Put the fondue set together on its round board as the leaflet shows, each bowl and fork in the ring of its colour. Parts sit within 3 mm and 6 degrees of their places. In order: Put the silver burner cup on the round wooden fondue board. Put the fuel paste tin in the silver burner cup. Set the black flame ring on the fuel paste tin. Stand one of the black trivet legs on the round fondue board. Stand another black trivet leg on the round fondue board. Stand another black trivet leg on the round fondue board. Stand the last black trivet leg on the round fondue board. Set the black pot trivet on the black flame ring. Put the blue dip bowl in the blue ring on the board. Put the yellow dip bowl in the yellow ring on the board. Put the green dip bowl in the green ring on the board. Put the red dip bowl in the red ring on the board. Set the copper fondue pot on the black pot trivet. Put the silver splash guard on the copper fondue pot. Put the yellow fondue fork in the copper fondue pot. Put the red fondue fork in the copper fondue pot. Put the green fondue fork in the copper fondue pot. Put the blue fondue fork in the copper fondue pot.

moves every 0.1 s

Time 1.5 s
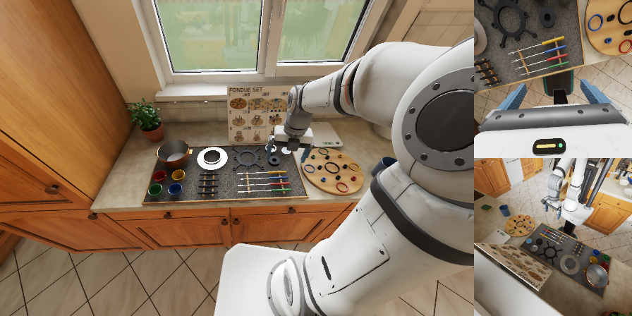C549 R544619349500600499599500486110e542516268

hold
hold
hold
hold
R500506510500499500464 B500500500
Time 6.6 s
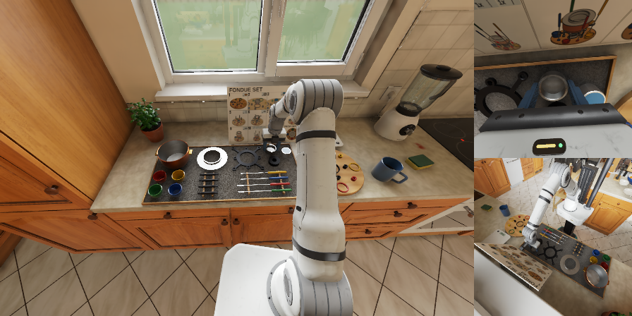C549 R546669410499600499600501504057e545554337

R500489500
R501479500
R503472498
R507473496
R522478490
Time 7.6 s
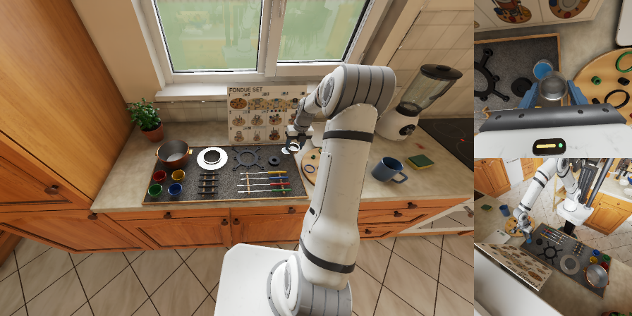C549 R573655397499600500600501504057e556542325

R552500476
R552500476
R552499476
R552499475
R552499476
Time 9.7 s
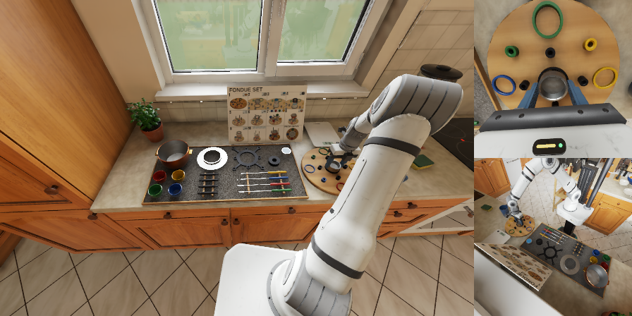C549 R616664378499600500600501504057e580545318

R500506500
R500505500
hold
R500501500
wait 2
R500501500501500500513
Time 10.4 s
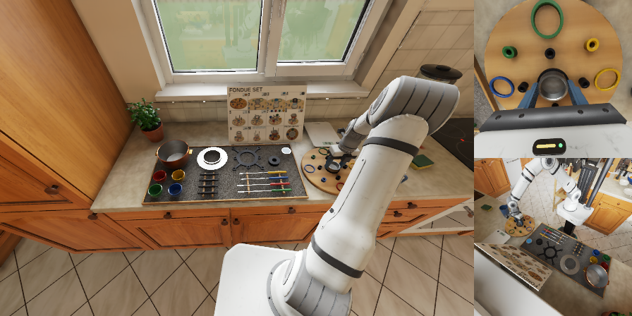C549 R617666378499600500600501504057e581546319

hold
hold
hold
hold
hold
R500488499
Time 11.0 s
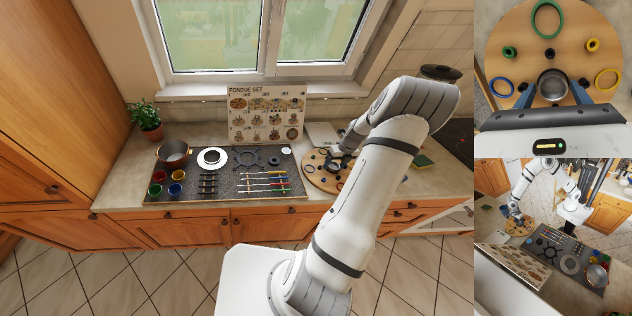C549 R616666378499600501600501504070e581546319

R498477500
R488472505
R476476512
R463484518499500500500
R456492521
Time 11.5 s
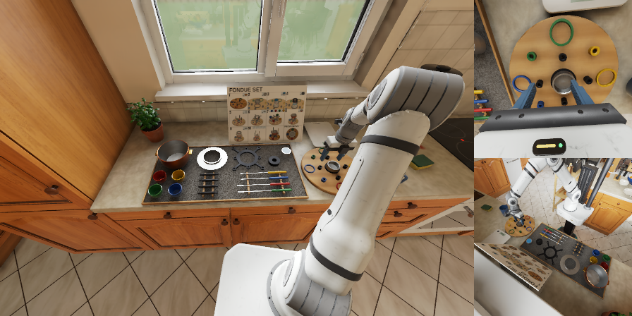C549 R608655382499600501600501504070e574541317

R453496523
R453497523
R453497522
R453497522
R453496522499501501500
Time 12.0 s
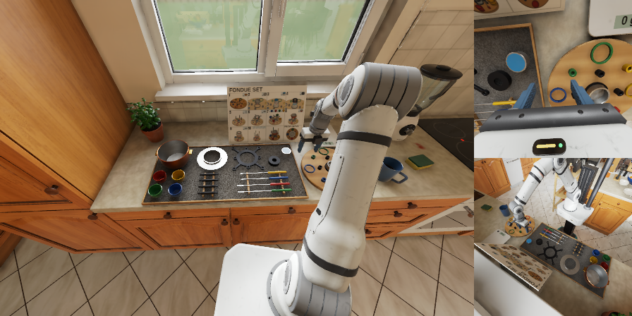C549 R583653394500600500600500504070e562541322

R454497522
R459499519
R467502515
R482506509
R494510503
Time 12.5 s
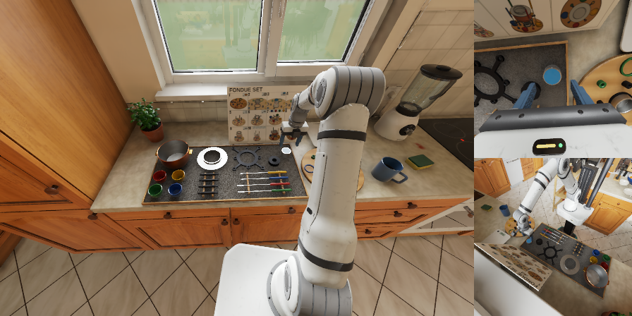C549 R565654403499600499600501503070e554544327

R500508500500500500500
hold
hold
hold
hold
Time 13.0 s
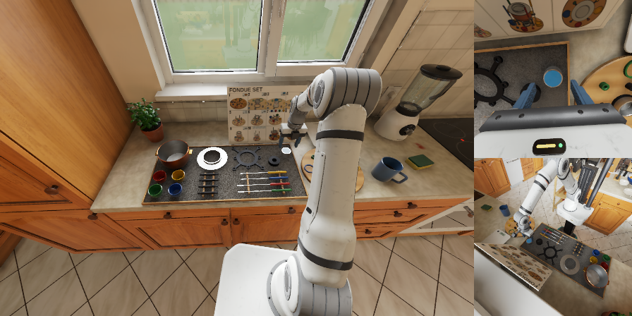C549 R565656403499600499600501503070e553545328

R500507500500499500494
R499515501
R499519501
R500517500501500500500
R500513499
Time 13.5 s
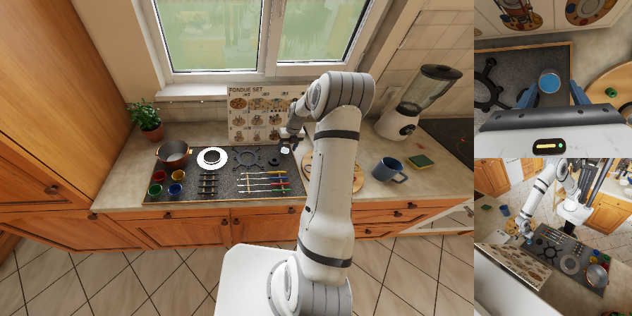C549 R564663403499600500600501504064e554548331

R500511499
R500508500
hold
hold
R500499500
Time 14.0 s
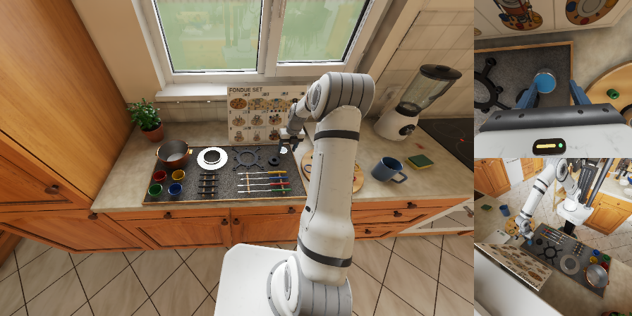C549 R564664404498600500600502504064e554548332

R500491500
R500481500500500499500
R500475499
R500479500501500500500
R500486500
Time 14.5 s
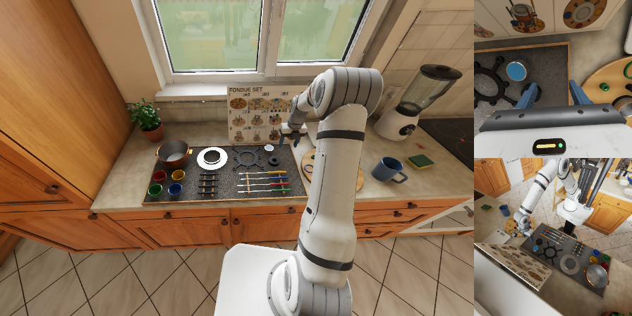C549 R564655403498600500600502504064e554544328

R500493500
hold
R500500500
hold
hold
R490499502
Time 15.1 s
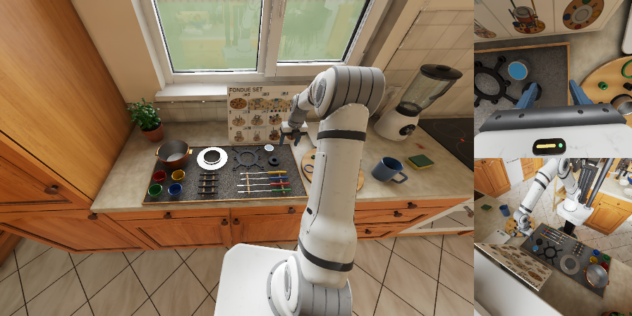C549 R564654403498600500600501504064e553544327

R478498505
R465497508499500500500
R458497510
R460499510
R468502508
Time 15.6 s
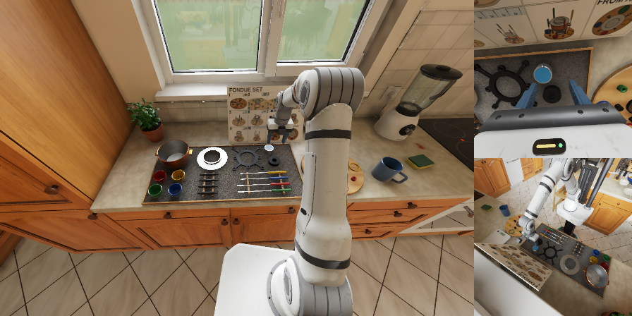C549 R548653407499600499600501504064e546545329

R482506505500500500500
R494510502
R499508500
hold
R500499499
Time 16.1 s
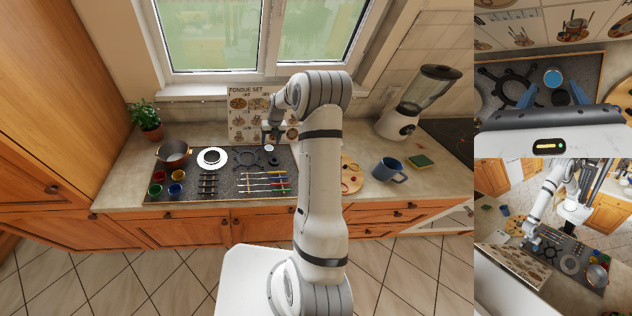C549 R543656409499600499600501504064e543547331

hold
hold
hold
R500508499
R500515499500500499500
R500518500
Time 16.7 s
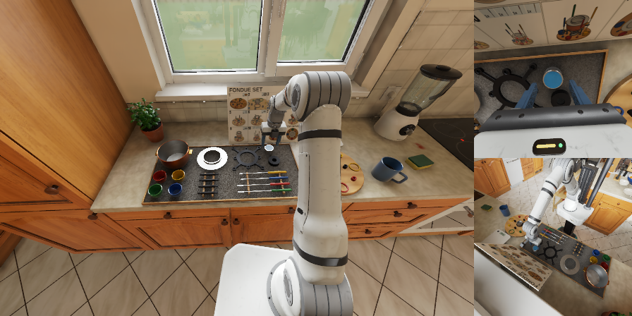C549 R543659408499600499600501504064e543548332

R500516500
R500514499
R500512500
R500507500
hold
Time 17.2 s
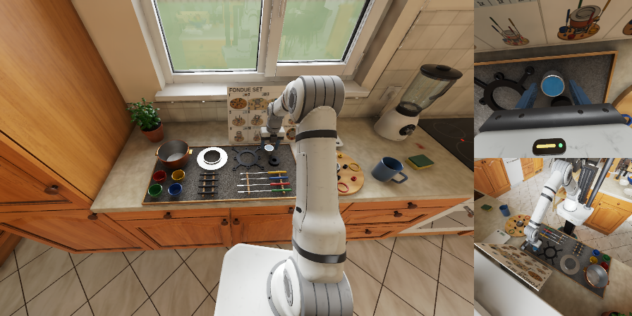C549 R543666408500600499600500504064e543551335

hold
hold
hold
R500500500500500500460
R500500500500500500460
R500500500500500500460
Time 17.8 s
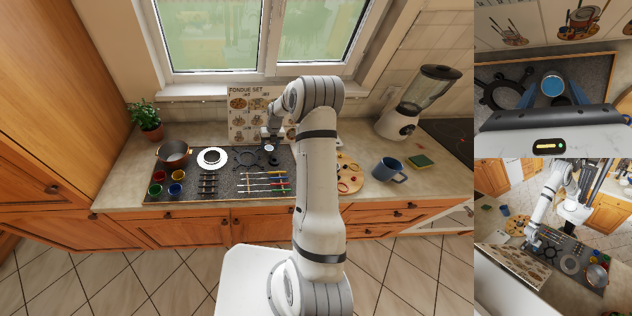C549 R543666408500600499600500504058e543551335

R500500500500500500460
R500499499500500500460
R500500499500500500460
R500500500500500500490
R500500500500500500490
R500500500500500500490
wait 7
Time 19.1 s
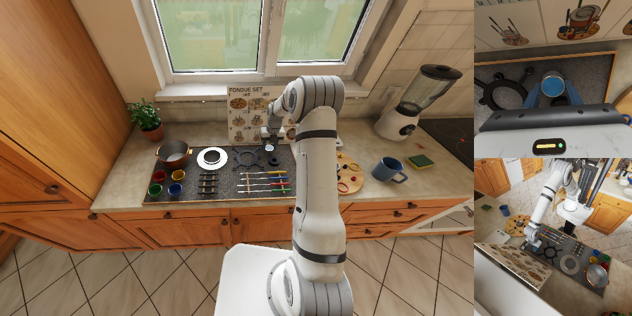C549 R543666408500600499600500504046e543551335

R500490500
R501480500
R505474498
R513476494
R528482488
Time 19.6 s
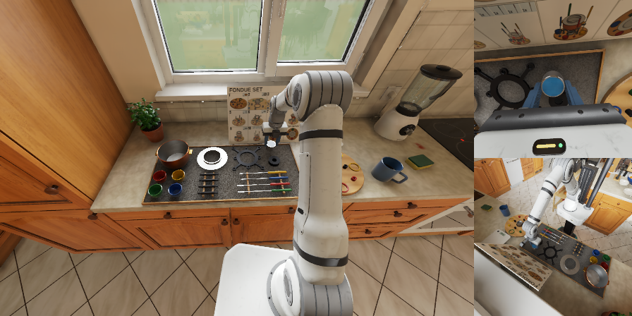C549 R545657407500600499600500504046e544547331

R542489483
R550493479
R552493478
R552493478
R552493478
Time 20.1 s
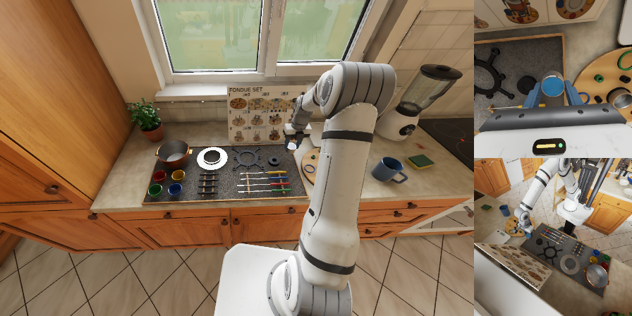C549 R570652397499600499600501504046e556541323

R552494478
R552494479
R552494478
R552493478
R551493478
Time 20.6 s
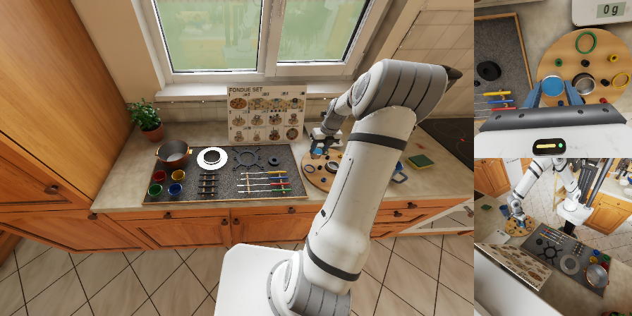C549 R597649386499600499600501504046e568538316

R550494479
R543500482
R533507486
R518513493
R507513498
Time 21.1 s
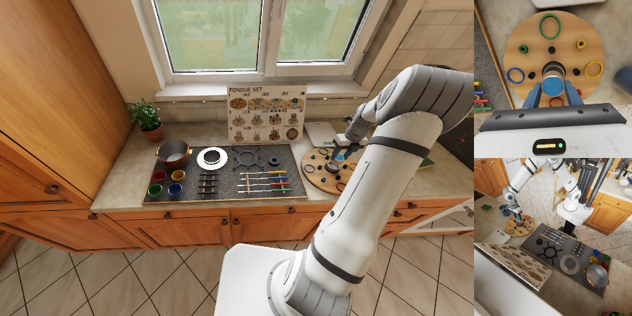C549 R616651378499600499600501504046e577539313

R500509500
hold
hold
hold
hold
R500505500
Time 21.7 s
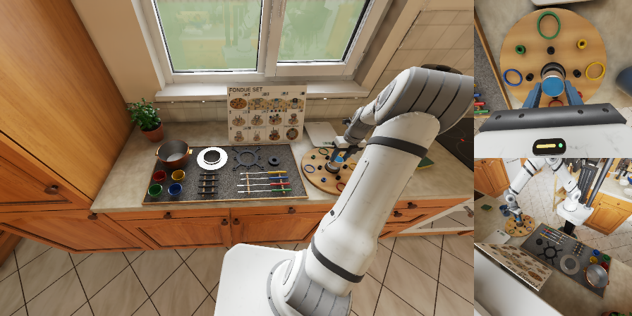C549 R616653378499600499600501504046e577540314

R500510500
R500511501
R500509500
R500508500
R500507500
